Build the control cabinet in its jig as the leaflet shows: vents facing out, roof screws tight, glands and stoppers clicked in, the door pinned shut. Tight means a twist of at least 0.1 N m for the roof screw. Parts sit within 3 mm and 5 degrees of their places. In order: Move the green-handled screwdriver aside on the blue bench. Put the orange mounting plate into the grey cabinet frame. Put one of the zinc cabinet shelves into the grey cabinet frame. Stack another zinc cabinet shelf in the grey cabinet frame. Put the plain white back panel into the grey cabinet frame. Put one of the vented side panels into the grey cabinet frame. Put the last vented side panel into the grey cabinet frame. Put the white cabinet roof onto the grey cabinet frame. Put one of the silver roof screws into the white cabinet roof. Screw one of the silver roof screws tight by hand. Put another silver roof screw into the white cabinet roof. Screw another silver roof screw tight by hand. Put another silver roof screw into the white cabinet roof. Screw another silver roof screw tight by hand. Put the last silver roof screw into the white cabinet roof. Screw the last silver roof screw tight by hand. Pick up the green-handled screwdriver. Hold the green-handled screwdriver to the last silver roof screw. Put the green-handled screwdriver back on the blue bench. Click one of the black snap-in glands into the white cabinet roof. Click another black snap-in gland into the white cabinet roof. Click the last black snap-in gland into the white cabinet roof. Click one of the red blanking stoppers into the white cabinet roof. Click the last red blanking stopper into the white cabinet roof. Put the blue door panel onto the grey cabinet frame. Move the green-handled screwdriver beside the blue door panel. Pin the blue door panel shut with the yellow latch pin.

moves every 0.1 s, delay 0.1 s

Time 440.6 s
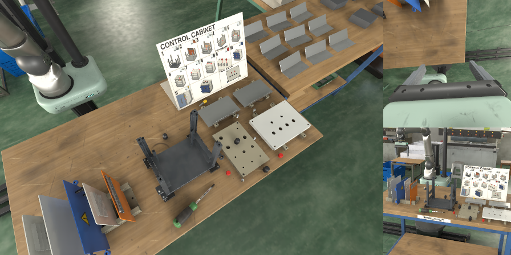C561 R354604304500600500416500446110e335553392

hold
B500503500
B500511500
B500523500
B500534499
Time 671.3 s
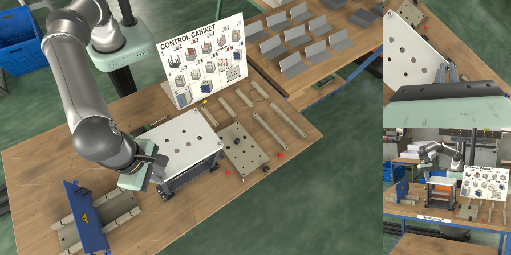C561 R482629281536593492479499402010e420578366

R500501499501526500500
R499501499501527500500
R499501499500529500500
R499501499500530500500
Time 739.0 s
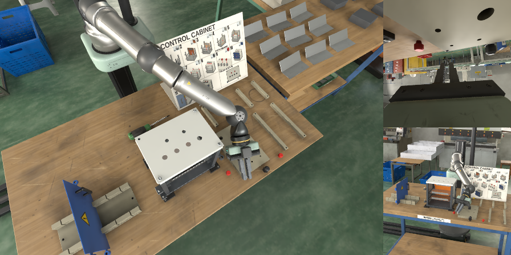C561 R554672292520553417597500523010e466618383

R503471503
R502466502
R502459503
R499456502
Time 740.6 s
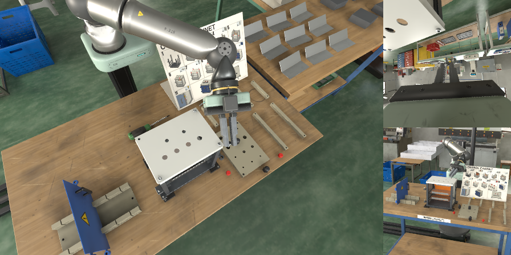C561 R524612299512552415599500514010e435567377

R447500509501507500500e464474505
R447501508500507500500e465476508
R448501508500506500500e467478510
R449503508501505500500e468480511
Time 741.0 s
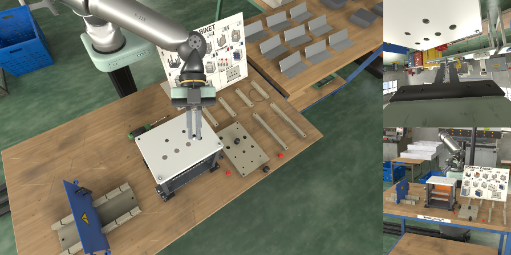C561 R501612303504552414600499504010e419555380

R451506507501505500500e470482512
R458509506501504500500e476486510
R464510505e479490508
R467511503500501501500
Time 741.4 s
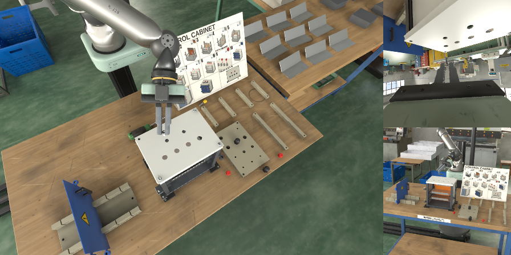C561 R481614307499552415600499498010e406547385

R468513503500501500500
R470514503
R472514502
R479512501
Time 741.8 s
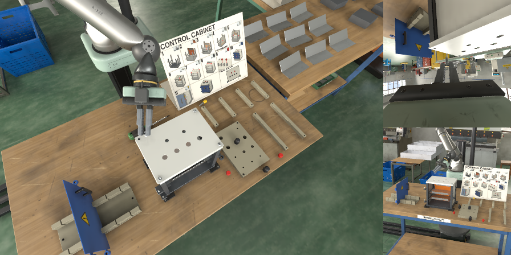C561 R466621309498552415600499497010e396543389

R486508501e491501500
R493504501
hold
hold
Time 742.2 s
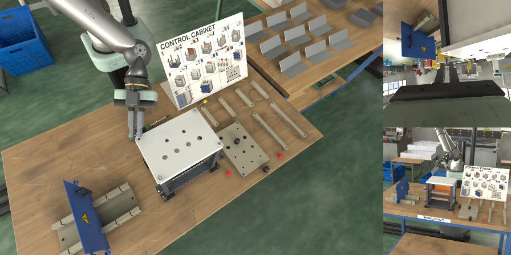C561 R462623309498552415600499497010e393543390

hold
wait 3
R500503500500500501500
R500506500
R501506499
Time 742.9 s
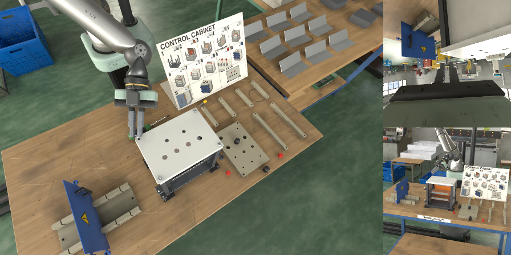C561 R462624309498552415600500497010e394544389

R500505498
R500505499
R500505500
R500504500
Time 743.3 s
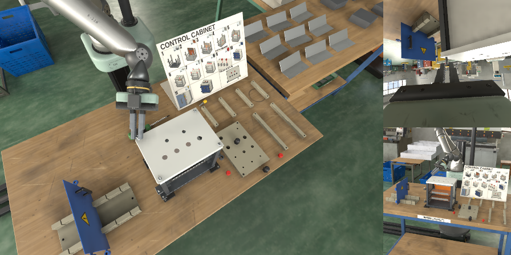C561 R462626308497552415600500497010e394545388

hold
hold
R500503500
R500505500500500500514
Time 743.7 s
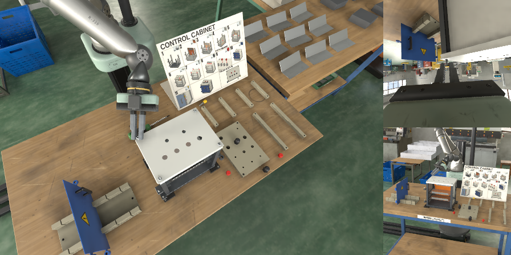C561 R462627308497552415600500497010e394545387

R500504500500500500508
hold
hold
R500500500501500500500
